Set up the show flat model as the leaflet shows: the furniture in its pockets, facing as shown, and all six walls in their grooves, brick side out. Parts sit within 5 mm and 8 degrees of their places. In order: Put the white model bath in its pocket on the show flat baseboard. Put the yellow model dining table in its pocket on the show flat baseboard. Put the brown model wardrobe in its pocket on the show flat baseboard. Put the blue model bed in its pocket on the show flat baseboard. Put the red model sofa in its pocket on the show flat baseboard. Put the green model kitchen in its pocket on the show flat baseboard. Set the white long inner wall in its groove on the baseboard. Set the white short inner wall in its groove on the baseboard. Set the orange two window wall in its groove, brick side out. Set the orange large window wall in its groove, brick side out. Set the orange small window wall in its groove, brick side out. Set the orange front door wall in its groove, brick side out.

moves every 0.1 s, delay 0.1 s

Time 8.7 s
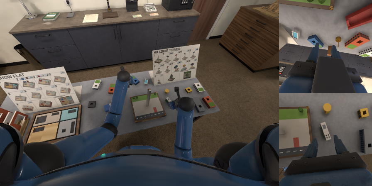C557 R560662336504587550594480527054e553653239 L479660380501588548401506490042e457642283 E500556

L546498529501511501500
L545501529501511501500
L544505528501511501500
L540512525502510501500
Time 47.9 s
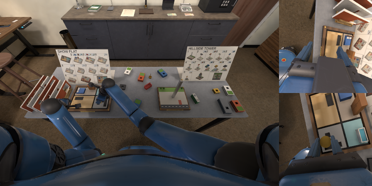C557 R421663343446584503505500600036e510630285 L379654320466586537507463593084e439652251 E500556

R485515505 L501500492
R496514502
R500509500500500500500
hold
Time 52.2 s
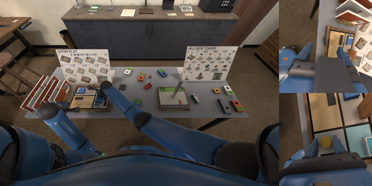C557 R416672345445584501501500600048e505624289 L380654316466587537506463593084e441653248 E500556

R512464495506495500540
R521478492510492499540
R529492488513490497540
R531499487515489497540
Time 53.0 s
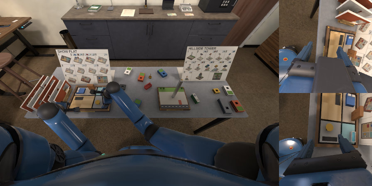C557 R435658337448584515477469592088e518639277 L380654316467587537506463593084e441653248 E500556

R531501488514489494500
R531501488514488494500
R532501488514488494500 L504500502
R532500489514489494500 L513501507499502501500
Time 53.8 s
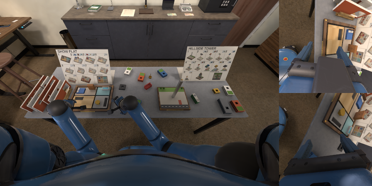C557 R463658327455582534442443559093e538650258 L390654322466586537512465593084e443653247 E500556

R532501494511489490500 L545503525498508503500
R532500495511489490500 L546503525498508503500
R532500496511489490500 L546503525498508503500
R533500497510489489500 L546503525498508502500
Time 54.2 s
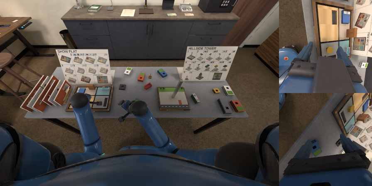C557 R477658324460582541425444537093e547652250 L410655333466586538525469592084e444653248 E500556

R533500497509489488500 L546502525498508502500
R532500498509489488500 L546502525498508503500
R532500500509489488500 L546503525498508503500
R533500500508489487500 L546503525497509503500
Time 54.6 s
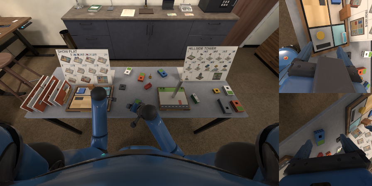C557 R491658323466581547412455515093e553653242 L430657344466586539537474589084e446652255 E500556

R533500500507489487500 L545502525497508503500
R533500502507489487500 L546502525498508503500
R533500503507489486500 L546502524498508503500
R533500502506489486500 L546502524498508503500
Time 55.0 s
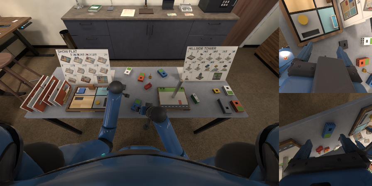C557 R506658323473581551404472494093e557652235 L451658355466585540549480585084e452650266 E500556

R532500502505489486500 L545502525498508503500
R533500502505489486500 L546503525498508502500
R533500502505489485500 L546503525498508503500
R533500503505489485500 L546502525498508503500
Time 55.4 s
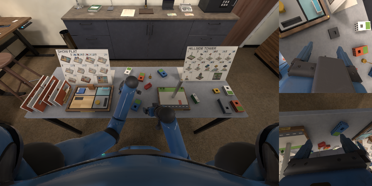C557 R521658324481582554403494476093e559652230 L471659366466585541560486579084e461645277 E500556

R533500504504489485500 L546502525498508503500
R533500504503489485500 L545502525498508503500
R533500504502489485500 L545503524498508503500
R532500505501489485500 L544503524498508503500
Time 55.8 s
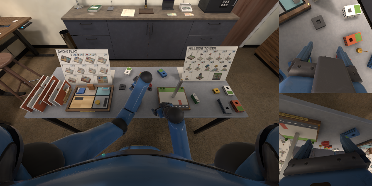C557 R537658326491582557412520458093e556651225 L494661378466584542570493571084e475634290 E500556

R532501507500489485500 L543505524498508503500
R533501508499489485500 L541508523498507502500
R533501508498490485500 L535512519499506502500
R532501508497490485500 L523515513499505501500
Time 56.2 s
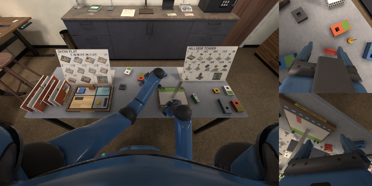C557 R550658328499583556425536445093e553651227 L511663387466584542577499564084e484623298 E500556

R532501509496489485500 L511514507
R531500510495489485500 L503507503
R531501510494490485500 L500502501
R531502511493490486500
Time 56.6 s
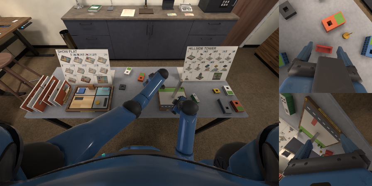C557 R566659333510586551447548430093e552653238 L518668390467584543580500560084e489616302 E500556

R531502512493490486500
R530501513492490487500
R529501513491490487500
R529501513490490487500
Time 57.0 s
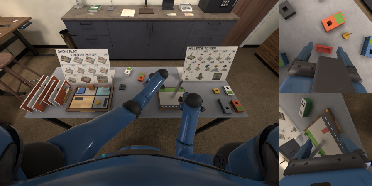C557 R578660338519588544467548419093e554653247 L518668391467584543580500560084e489616302 E500556

R529502513489490488500
R528501513489490489500
R529501514489490489500
R529501514489490489500
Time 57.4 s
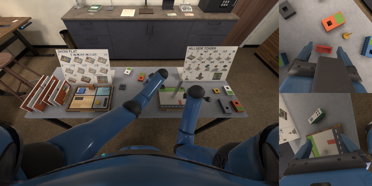C557 R591660344529590533488538408093e557651259 L518668391468584543580500560084e489616302 E500556

R528501513489490489500
R529501513488490489500
R529500513488490490500
R527500513488491491500
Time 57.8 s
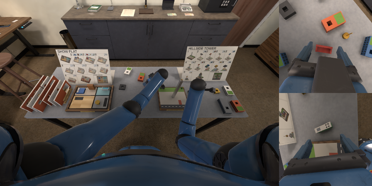C557 R606661350540589521511518402093e562647273 L518668391468584543580500560084e489616302 E500556

R524500512490492492500
R519500509492494494500
R512499505495496496500
R505499502498498498500
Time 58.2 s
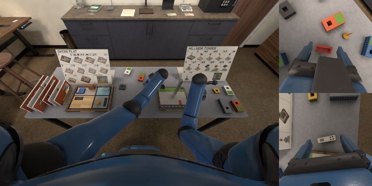C557 R615662355547587513522503402093e564645278 L518668391467584543580500560084e489616301 E500556

hold
hold
hold
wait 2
R499500500
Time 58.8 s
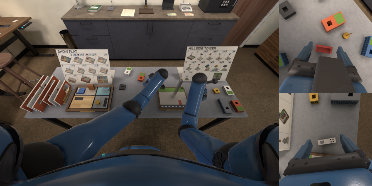C557 R616662355548587512524500403093e565644279 L518668391467584543580500560084e489616302 E500556

hold
hold
L500508499
L499515499
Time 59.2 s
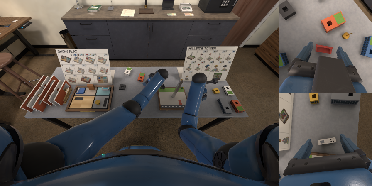C557 R616662355548587512524501403093e565644279 L518670391467584543580500561084e489616302 E500556

L499518500
L499518500
L500515500
L500511500
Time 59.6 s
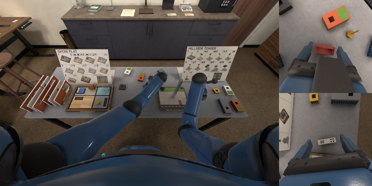C557 R616662355548587512524501403093e565644279 L517677390467584543580500560084e489615302 E500556

L500506499
L500502499
hold
L500500500500501500460
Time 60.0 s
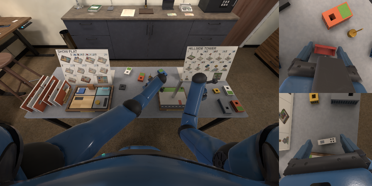C557 R616662355548587512524501403093e565644279 L518679390467584543580500560084e489615302 E500556

L500500500500501500460
L500500500500500500460
L500499500500500500460
L500499500500500500460
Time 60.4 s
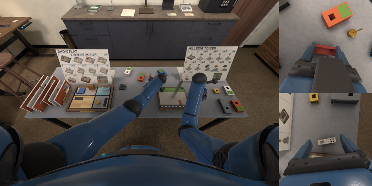C557 R616662355548587512524501403093e565644279 L518679390468584543580500560068e489615302 E500556

L500500499500500500490
L500499500500500500490
L500499500500500500490
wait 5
L499500499
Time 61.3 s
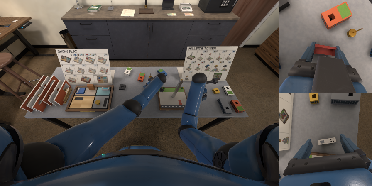C557 R616662355548587512524501403093e565644279 L518679390468584543580500560067e489615302 E500556

hold
hold
hold
R500507500 L499488500
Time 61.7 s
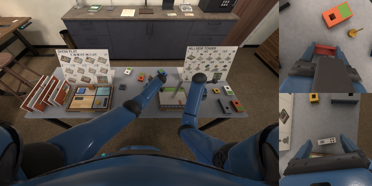C557 R616662355548587512524501403093e565644279 L517679390468584543580500560067e489615302 E500556

R500513500 L497475500
R499514500499500501500 L489465500
R499512500 L479462500
R500507500 L467469500500501500500
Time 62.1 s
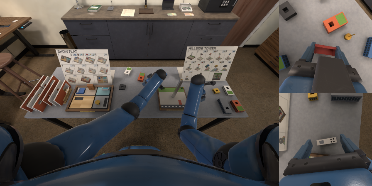C557 R616667356548587511523500403093e564645278 L513665390468584543580500560067e485621300 E500556

R499502499 L458481500500502501500
L459492500500502501500
L468499500
L483501500
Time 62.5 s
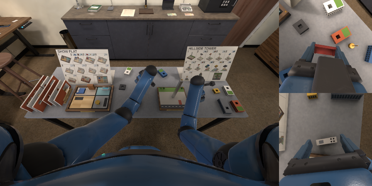C557 R616668355548587511523500403093e564645278 L498660391469584544582500558067e478627297 E500556

R501500500
L500500500
hold
R500500500
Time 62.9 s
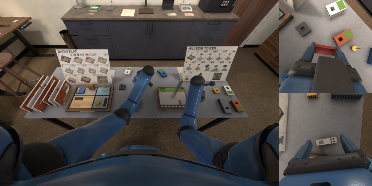C557 R616668355548587511523500403093e564645278 L495661390469584544582500558067e475629297 E500556

R500506500
R501513500
R501518500
R501518500
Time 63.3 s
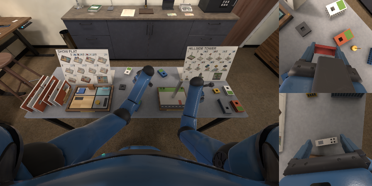C557 R616672356548587511523500403093e564645277 L495661391469584544582500558067e475629297 E500556

R500514500501499500500
R500510500
R500505499500500500500
hold
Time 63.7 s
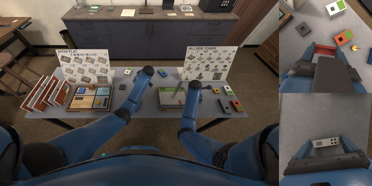C557 R616678356547587512524501403093e564646275 L495661391469584544582500558067e475629297 E500556

hold
R500500500500500500460
R500500500500500500460
R499499500500500500460
R499499500500500500460
R500499500500500500490
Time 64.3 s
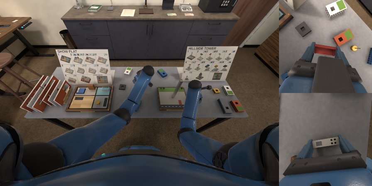C557 R616678356547587512524500403079e564646275 L495661391469584544582500558067e475629297 E500556

R500500499500500500490
R500500499500500500490
hold
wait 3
R500488499 L488499496500502500500
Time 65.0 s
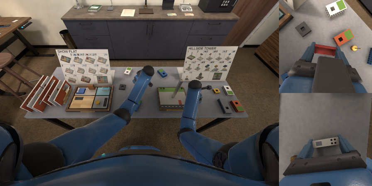C557 R616678355547587512524500403079e564646275 L495661391469584544582500558067e475629297 E500556

R500476498 L474499493500504500500
R500466491 L461501490500506500500
R499461483 L453501487500507500500
R499468471 L449501486500507500500
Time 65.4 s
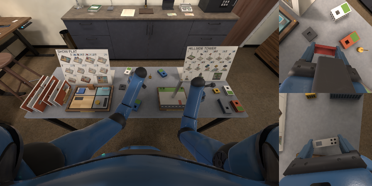C557 R616665352547587512524501403079e564646275 L479661386473584547586500550067e465637289 E500556

R500479462 L448500486500507500500
R501491463 L448500486500507500500
R501499470 L448500486500507501500
R500501483 L448501486500507501500
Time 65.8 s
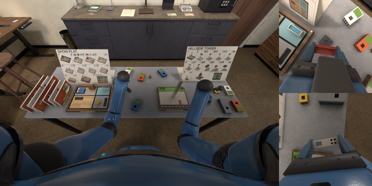C557 R616659338547587512524501403079e563648269 L459661381478584549591499541067e456643283 E500556

L448501486500507500500
R500500500 L448501486500507500500
L448501486500507501500
L448501486500507501500
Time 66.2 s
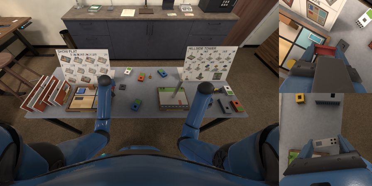C557 R616660336547587512524500403079e562649265 L436662375484584551595500531067e446647274 E500556

L448500486500508500500
L448500486500508500500
L448500486500507500500
L448501486500507500500
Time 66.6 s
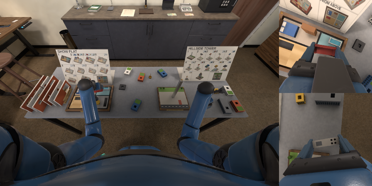C557 R616660336547587512524500403079e562649265 L410662368491584553598500518067e437649269 E500556

L448501486500507501500
L449502486500507501500
L450503486500507500500
L453507487500506500500
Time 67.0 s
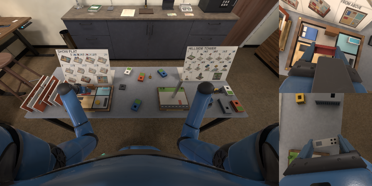C557 R616660336547587512524500403079e562649265 L387663362497584554600500506067e428647269 E500556

L458511488500506501500
L473515492
L487517496500501500500
L497513499
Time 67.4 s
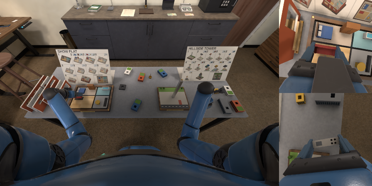C557 R616659336548587512524500403079e562649265 L375669359500584554600500500067e424646269 E500556

L500506500
hold
hold
hold
L500500500
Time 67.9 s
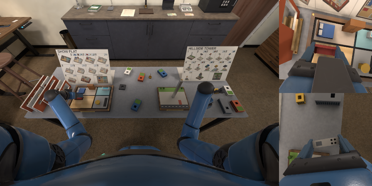C557 R616660336547587512524500403079e562649265 L375671359500584554600500500067e424646269 E500556

L499501500
L499502500
L500503500
L500504500
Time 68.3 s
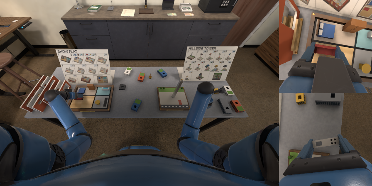C557 R616660336547587512524500403079e562649265 L374672359500584554600500500067e424646269 E500556

L500504500
L500505500
L500506500
L500506500
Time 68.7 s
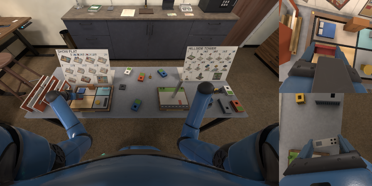C557 R616660336547587512524500403079e562649265 L374674359500584554600500500067e424647268 E500556

L500506500
L500504499
hold
L500501500
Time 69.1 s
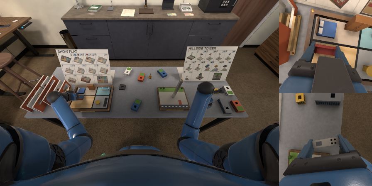C557 R616660336547587512524500403079e562649265 L374676359500584554600500500067e424647268 E500556

L500501500
L500501500500500500511
hold
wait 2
L500497500
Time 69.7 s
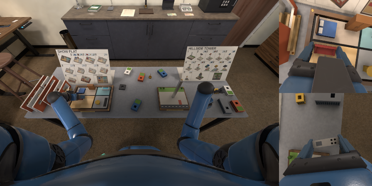C557 R616660336547587512524500403079e562649265 L374677359500584554600500500078e424647268 E500556

L500487500
L500477500500500500460
L500472500500500500460
L500472500500500500460
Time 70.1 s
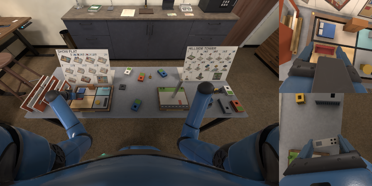C557 R616660336547587512524500403079e562649265 L374670359500584554600500500078e423646269 E500556

L500483500
L500494500500501500460
hold
hold
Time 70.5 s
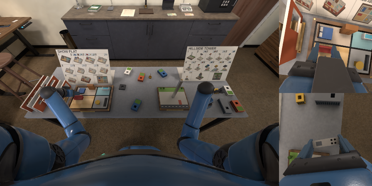C557 R616660336547587512524500403079e562649265 L374664359500584554600500500028e422645271 E500556

hold
hold
R500499500 L500499500
R500495500e500495499 L500495500e500495500
R500489500e500489499 L500489500e500489499
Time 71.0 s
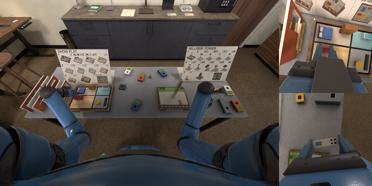C557 R616659336547587512524500403079e562650265 L374664359500584554600500500024e422645271 E500556

R500484499e500484499 L500484499e501484499
R500480499e500481500 L500481499e500481500
R500476500e500479501 L500476500e499479501
R500474500e501479502 L500474500e499478502
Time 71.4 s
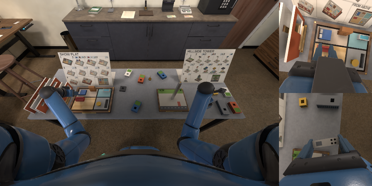C557 R616659336547587512524500403079e562651265 L374663359500584554600500500024e422646271 E500556

R500477500e500479501 L500477500e500479501
R500477500e500479501 L500478500e500479500
R500478500e500479500 L500478500e500479500
R500478500e500479500 L500478500e500479500
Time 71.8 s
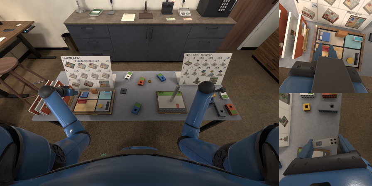C557 R616658336548587512524500403079e562650266 L374662359500584554600500500024e421646271 E500556

R500481499e499480499 L500480499e501480499
R500480500e500480499 L500480499e500480499
R500479500e500480500 L500479500e500480500
R500480500e500480500 L500480500e500480500
